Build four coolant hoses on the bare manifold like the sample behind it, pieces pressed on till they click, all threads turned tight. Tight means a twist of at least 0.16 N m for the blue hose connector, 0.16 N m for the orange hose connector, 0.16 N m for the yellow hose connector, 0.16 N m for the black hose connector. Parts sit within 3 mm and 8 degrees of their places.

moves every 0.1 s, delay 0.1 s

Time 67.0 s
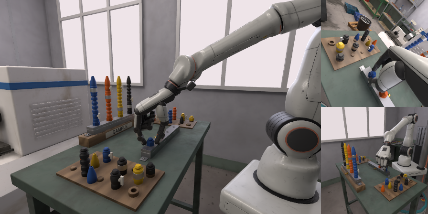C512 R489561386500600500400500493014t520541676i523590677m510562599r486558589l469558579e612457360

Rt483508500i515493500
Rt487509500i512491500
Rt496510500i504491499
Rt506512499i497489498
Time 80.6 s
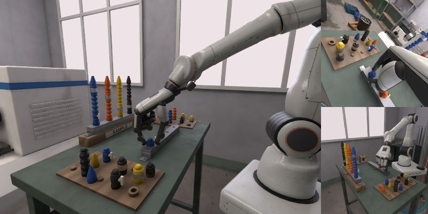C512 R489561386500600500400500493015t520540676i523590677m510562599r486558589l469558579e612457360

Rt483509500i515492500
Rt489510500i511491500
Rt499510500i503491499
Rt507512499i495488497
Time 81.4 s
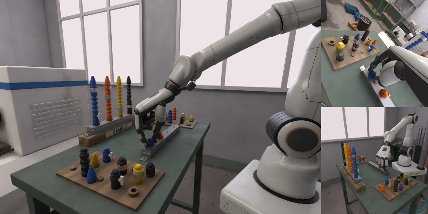C512 R489561386500600500400500493000t506552676i537580678m510562599r486558589l469558579e612457360

Rt513508498i494491496
Rt514508497i493491495
Rt514510496i493490495
Rt514511496i493489495
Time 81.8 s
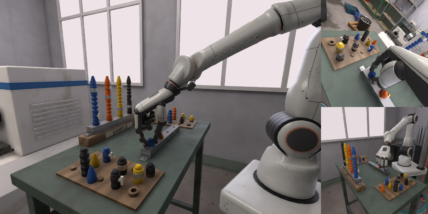C512 R489561386500600500400500493005t511547677i531584678m510562599r486558589l469558579e611457360

Rt513513496i495488496
Ri497487496
Rt504500500i497501500
Rt502497500i498503500
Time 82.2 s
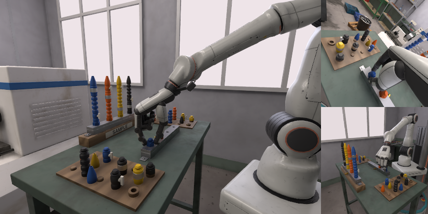C512 R489561386500600500400500493009t519544677i523587678m510562599r486558589l469558579e611457360

Rt501496499i500504499
Rt495498499i505502499
Rt488502500i512498500
Rt483507500i515494500
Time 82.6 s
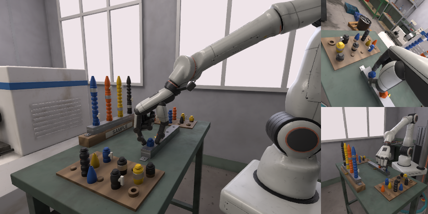C512 R489561386500600500400500493014t518541676i525590677m510562599r486558589l469558579e612457360

Rt486509500i514491500
Rt495510499i506491499
Rt504511499i498489498
Rt510513499i493487497
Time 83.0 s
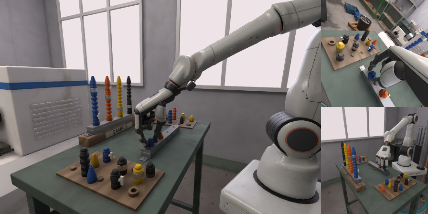C512 R489561386500600500400500493000t503551676i540581677m510562599r486558589l469558579e612457360

Rt512508500i494490497
Ri494491497
Rt512507499
Rt512507498i494491496
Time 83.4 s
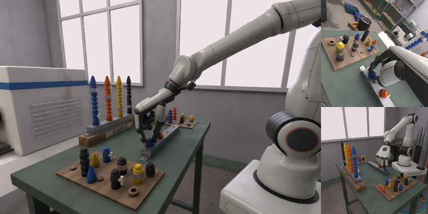C512 R489561386500600500400500493000t506551677i536580678m510562599r486558589l469558579e612457360

Rt513508497i493491495
Rt514509497i492491495
Rt514510496i493490495
Rt513512496i494488496
